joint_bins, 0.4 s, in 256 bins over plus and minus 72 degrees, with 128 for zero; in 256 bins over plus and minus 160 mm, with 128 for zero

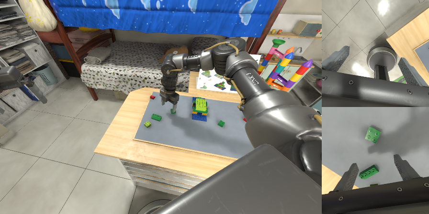R joints 96 32 -117 80 -68 9 28, 589 -315 95, 0 0 -100, -94 -35 0, 79. L joints 129 20 -129 80 -74 40 142, 591 258 360, 0 0 -100, 0 -100 0, 110. Torso joints 735. Base. Head -26 46. Camera 123 -35 652, 63 -30 -72, -44 -90 0

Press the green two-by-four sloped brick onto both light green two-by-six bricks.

124 113 125 119 133 129 108 184 128 128 128 128 128 128 129 255 129 128 128 128 128 128
